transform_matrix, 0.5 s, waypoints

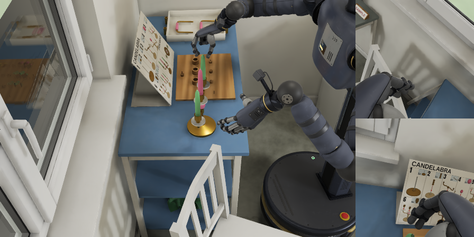R 556 -196 322, 18 23 -96, 81 -58 1, 31, tips 15 23 124, 24 69 125, 6 69 125, -10 42 59, -22 40 54. L 551 218 394, 25 -80 -55, -75 -52 42, 96, tips 15 12 123, 21 -106 124, 4 -106 125, -13 -107 122, -28 -104 102. Base. Camera 843 1122 1332, -9 -69 -72, -98 18 -6
right matrix: 0.552 0.815 0.177 0.556 0.781 -0.580 0.232 -0.196 0.291 0.010 -0.957 0.322; gripper: 0.031; thumb: 0.015 0.023 0.124; index: 0.024 0.069 0.125; middle: 0.006 0.069 0.125; ring: -0.010 0.042 0.059; little: -0.022 0.040 0.054
left matrix: 0.617 -0.746 0.250 0.551 -0.304 -0.518 -0.799 0.218 0.726 0.417 -0.546 0.394; gripper: 0.096; thumb: 0.015 0.012 0.123; index: 0.021 -0.106 0.124; middle: 0.004 -0.106 0.125; ring: -0.013 -0.107 0.122; little: -0.028 -0.104 0.102
base: 0.000 0.000 0.000

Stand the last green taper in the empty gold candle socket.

right matrix: 0.553 0.815 0.175 0.555 0.781 -0.580 0.231 -0.196 0.289 0.009 -0.957 0.422; gripper: 0.059; thumb: 0.015 0.010 0.124; index: 0.024 0.084 0.125; middle: 0.006 0.084 0.125; ring: -0.010 0.042 0.064; little: -0.021 0.040 0.058
left matrix: 0.618 -0.746 0.249 0.551 -0.303 -0.518 -0.800 0.218 0.726 0.418 -0.546 0.394
